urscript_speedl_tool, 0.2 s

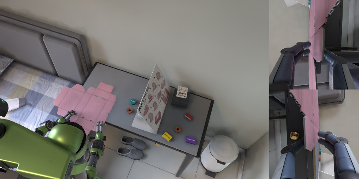R -235 1621 753, -3 14 99, 0 -99 14, 19, tips 0 -18 146, 12 18 146, -12 18 146. L -438 1622 836, 71 14 69, -10 99 -9, 18, tips 0 18 146, 12 -17 146, -12 -18 146. Base. Camera 1633, 1 84 55, 100 -1 0

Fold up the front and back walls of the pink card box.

speedl(in_tool([0.000, 0.000, 0.000, 0.00, 0.00, 0.00]), a=5) # right
rq_move(233) # right
set_thumb([0.000, 0.009, 0.001]) # right
set_index([0.000, -0.007, 0.000]) # right
set_middle([0.000, -0.007, 0.000]) # right
speedl(in_tool([0.000, 0.000, 0.000, 0.00, 0.00, 0.00]), a=5) # left
rq_move(235) # left
set_thumb([0.000, -0.012, 0.000]) # left
set_index([0.000, 0.012, 0.000]) # left
set_middle([0.000, 0.008, 0.000]) # left
set_base([0.000, 0.000, 0.00])
